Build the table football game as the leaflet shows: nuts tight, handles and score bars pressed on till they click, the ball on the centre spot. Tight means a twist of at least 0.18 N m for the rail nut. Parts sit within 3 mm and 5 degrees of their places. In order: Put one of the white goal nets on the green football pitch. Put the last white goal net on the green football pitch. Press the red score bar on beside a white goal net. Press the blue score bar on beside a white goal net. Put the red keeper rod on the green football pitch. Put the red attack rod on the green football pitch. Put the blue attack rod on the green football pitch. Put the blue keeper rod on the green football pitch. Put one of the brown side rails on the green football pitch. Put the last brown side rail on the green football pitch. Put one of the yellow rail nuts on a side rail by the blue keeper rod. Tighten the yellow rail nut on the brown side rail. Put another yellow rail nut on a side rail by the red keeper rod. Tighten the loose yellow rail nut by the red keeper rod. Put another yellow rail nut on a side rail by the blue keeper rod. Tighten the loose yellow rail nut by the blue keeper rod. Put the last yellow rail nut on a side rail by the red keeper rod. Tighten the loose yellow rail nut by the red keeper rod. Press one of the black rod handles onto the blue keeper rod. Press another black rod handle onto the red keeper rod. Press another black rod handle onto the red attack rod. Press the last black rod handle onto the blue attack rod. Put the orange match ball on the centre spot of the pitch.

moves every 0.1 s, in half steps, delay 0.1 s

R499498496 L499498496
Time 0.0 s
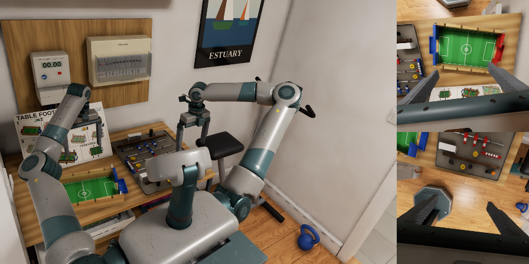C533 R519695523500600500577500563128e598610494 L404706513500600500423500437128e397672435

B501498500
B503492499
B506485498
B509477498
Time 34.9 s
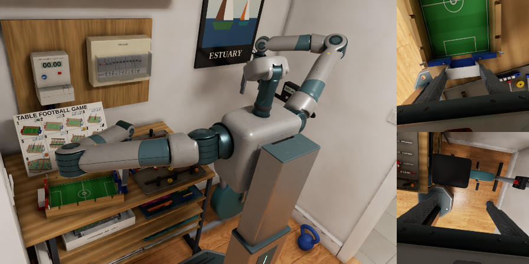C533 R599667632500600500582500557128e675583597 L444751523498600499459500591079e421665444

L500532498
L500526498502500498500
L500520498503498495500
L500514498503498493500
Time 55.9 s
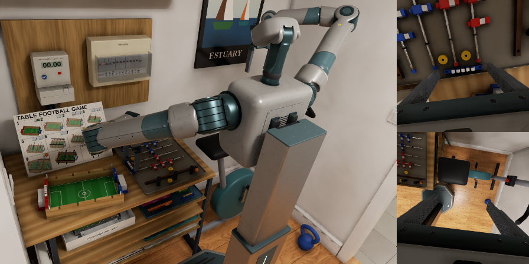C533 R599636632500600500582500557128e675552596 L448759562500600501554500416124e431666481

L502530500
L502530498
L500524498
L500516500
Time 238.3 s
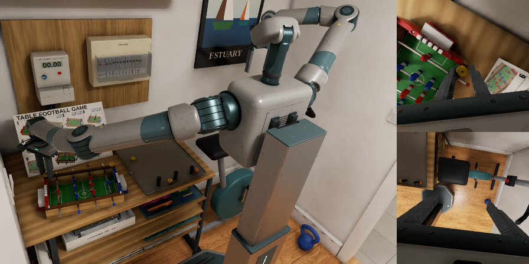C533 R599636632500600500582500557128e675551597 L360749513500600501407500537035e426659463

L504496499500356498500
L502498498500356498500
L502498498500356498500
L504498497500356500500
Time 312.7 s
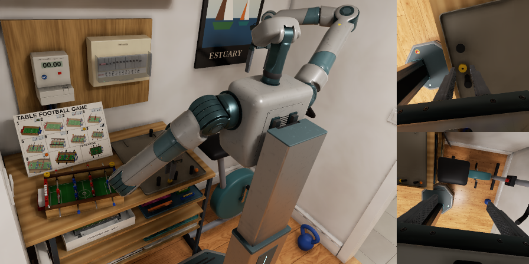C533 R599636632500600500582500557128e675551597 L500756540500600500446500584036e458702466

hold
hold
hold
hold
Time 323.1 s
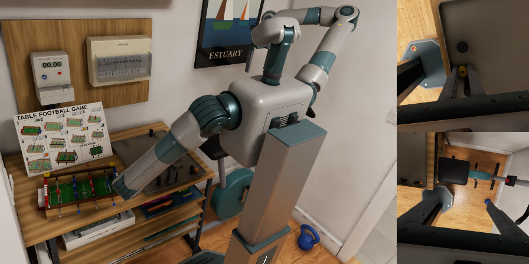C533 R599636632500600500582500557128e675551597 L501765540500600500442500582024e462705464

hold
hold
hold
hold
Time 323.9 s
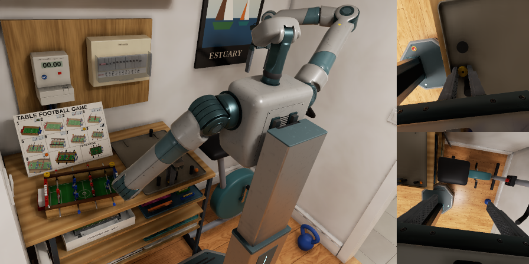C533 R599636632500600500582500557128e675551597 L501765540500600500442500582024e462705464

hold
hold
hold
hold
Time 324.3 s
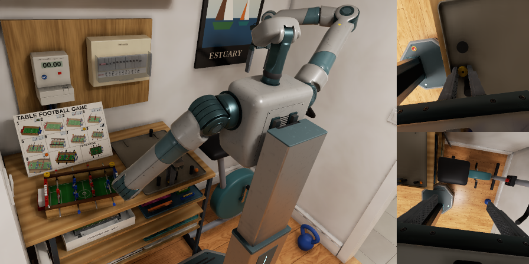C533 R599636632500600500582500557128e675551597 L501765540500600500442500582024e462705464

hold
L500496498
L500482498
L500466498
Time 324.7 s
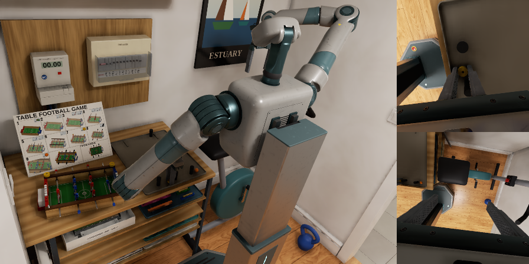C533 R599636632500600500582500557128e675551597 L501765540500600500442500582024e462705464

L497446496
L495436495500496500500e474480518
L482436487500484500500e461468510
L466444477500466498500e449456496
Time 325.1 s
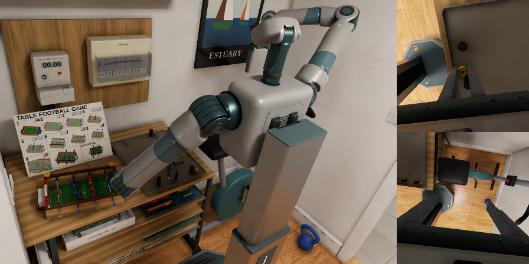C533 R599636632500600500582500557128e675551597 L501757539500600501441499581024e460704466

L441452460498440498500e444450464
L421456447498420498500e452456437
L405458436500402498500
L396462429500394500500
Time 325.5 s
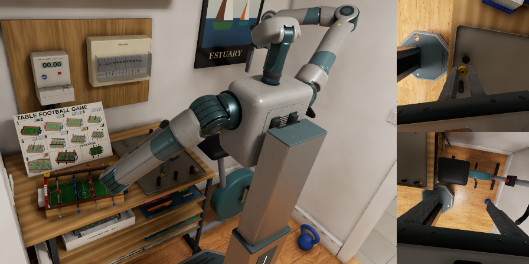C533 R599636632500600500582500557128e675551597 L491749533500600500418500557024e452697461

L391466426500388500500
L389468426498386500500
L389472426498386500500
L388474428498386500500
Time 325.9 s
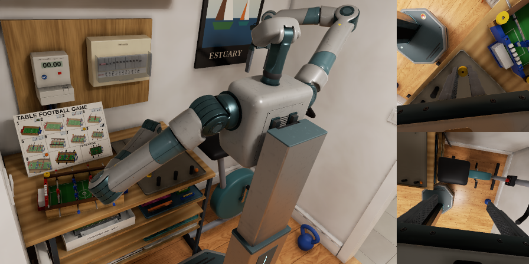C533 R599636632500600500582500557128e675552597 L473743522501600500400501497024e448690444

L388476428498386502500
L388478428500386502500
L390478428500386502500
L389480426500386500500
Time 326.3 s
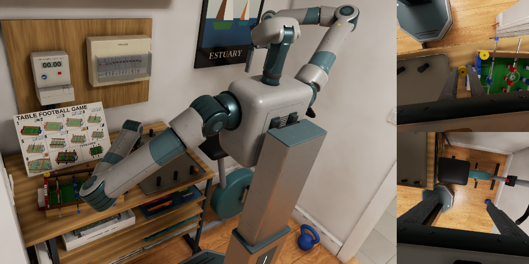C533 R599636632500600500582500557128e675552597 L455740510501600500423501437024e446682428

L389482426500386500500e510462432
L389484426498386500500
L389486426498386502500
L390488428498386502500
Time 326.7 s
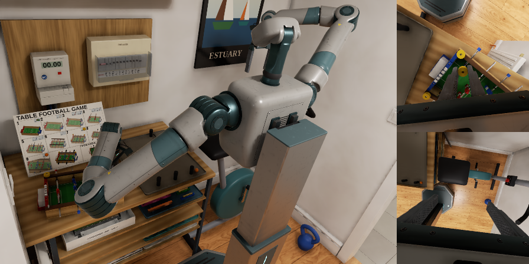C533 R599636632500600500582500557128e675552597 L436737498501600501477501403024e447675415

L390490428498386502500
L390490428498386500500
L389494426498386500500
L389496426498386502500
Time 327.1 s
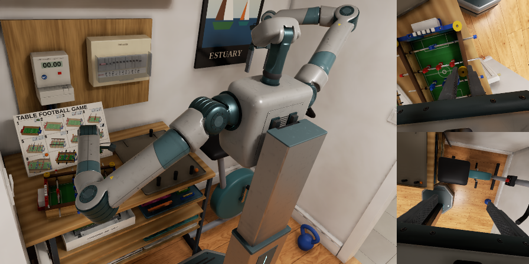C533 R599636632500600500582500557128e675552597 L418735487501600501541500409024e450673408

L391502426498386502500
L392504428498386502500
L392512428498386502500
L394518431498390502500
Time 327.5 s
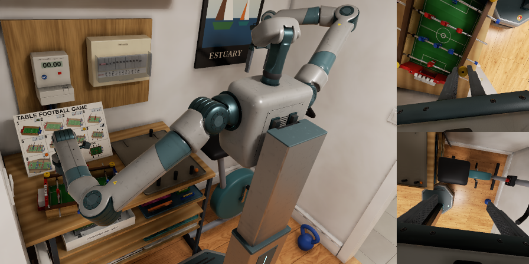C533 R599636632500600500582500557128e675552597 L400736475501600501588500452024e452676408

L405530438498402502500
L421538447498416502500
L446542464498442502500
L468538479498464502500
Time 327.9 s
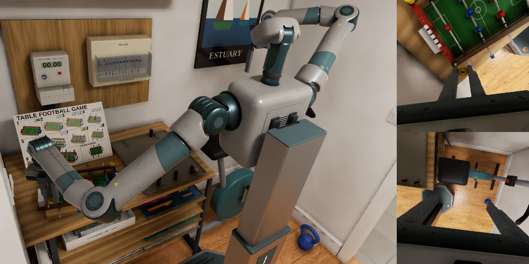C533 R599636632500600500582500557128e675552597 L384741465501600501600499505024e452680413

L486526490
hold
hold
L502500500
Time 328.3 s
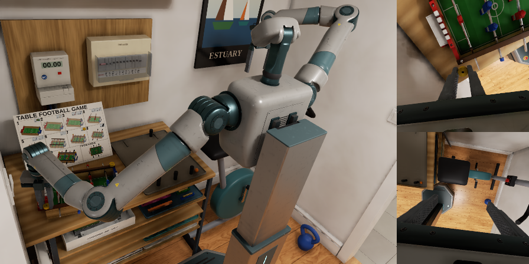C533 R599636632500600500582500557128e675552597 L381745463500600500599500516024e452682416

L502500500500500500500
hold
hold
hold
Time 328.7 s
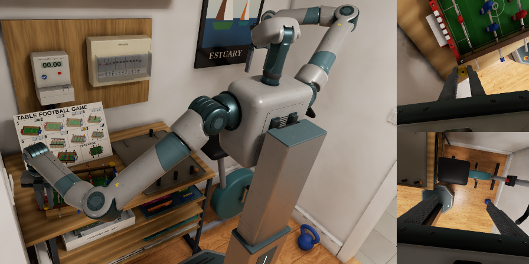C533 R599636632500600500582500557128e675552597 L381745463500600500599500516024e452682416

hold
hold
hold
hold
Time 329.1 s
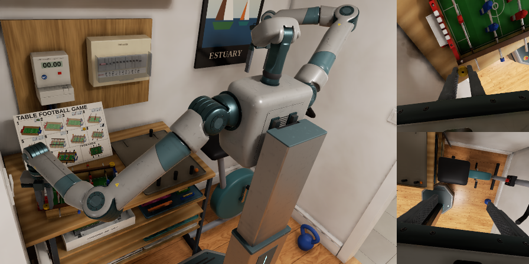C533 R599636632500600500582500557128e675552597 L381745463500600500599500516024e452682416

hold
hold
hold
hold
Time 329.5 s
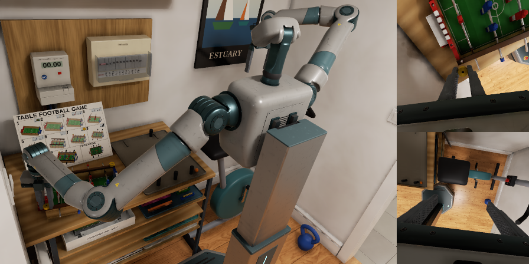C533 R599636632500600500582500557128e675552597 L381745463500600500599500516024e452682416

hold
hold
hold
L500496512
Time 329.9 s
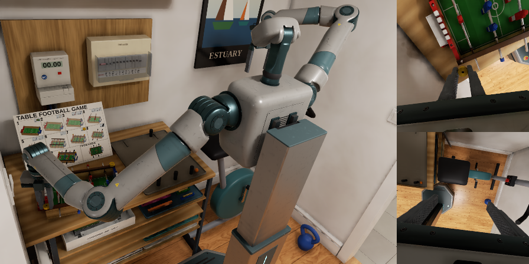C533 R599636632500600500582500557128e675552597 L381745463500600500599500516024e452682416

L499496522
L498498529
L500500526
L501502518
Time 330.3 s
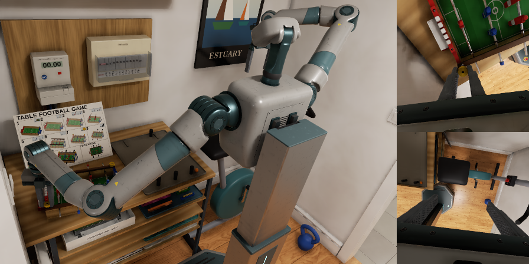C533 R599636632500600500582500557128e675552597 L381745466500600500599500516024e451682418

L501502508
L502502502
L502504500
L502506500
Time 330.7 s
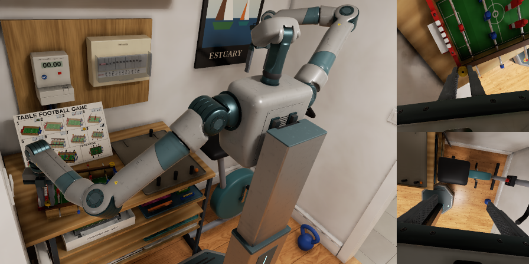C533 R599636632500600500582500557128e675552597 L381746468500600500599500516024e451683420

L502510500
L502512500
L502512498
L502508498
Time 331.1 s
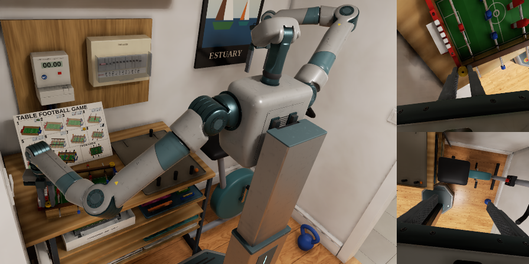C533 R599636632500600500582500557128e675552597 L381748468500600500599500516024e451684420

hold
hold
hold
hold
